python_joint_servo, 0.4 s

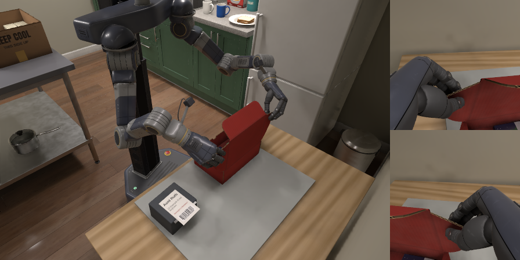R joints 54 34 -29 100 49 -78 26, 553 -303 998, 31 60 -74, 92 -37 9, 0, tips 15 39 124, 21 52 125, 4 52 125, -12 50 123, -28 49 109. L joints 18 54 -46 76 54 -58 36, 627 -23 998, -3 -67 -74, -99 13 -9, 0, tips 16 -40 125, 21 -53 125, 3 -53 125, -12 -52 122, -28 -50 110. Torso joints 569. Base. Camera 793 -863 1618, -39 65 -65, 86 51 -1
right.servo_j([0.946, 0.591, -0.514, 1.751, 0.853, -1.354, 0.458])
right.gripper.move(0.000)
right.move_thumb(0.015, 0.039, 0.124)
right.move_index(0.021, 0.052, 0.125)
right.move_middle(0.004, 0.052, 0.125)
right.move_ring(-0.012, 0.050, 0.123)
right.move_little(-0.028, 0.049, 0.109)
left.servo_j([0.313, 0.934, -0.807, 1.327, 0.950, -1.007, 0.620])
left.gripper.move(0.000)
left.move_thumb(0.016, -0.040, 0.125)
left.move_index(0.021, -0.053, 0.125)
left.move_middle(0.003, -0.053, 0.125)
left.move_ring(-0.012, -0.052, 0.122)
left.move_little(-0.028, -0.050, 0.110)
torso.move(0.569)
base.move(0.000, 0.000, 0.000)

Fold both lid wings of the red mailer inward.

right.servo_j([0.863, 0.393, -0.554, 1.979, 0.355, -1.230, 0.798])
right.move_thumb(0.017, 0.053, 0.119)
right.move_index(0.020, 0.045, 0.123)
right.move_middle(0.004, 0.048, 0.123)
right.move_ring(-0.012, 0.046, 0.121)
left.servo_j([0.256, 0.771, -0.823, 1.561, 0.330, -1.015, 1.157])
left.move_thumb(0.016, -0.055, 0.119)
left.move_index(0.021, -0.046, 0.122)
left.move_middle(0.004, -0.048, 0.123)
left.move_ring(-0.012, -0.048, 0.121)
left.move_little(-0.028, -0.049, 0.110)
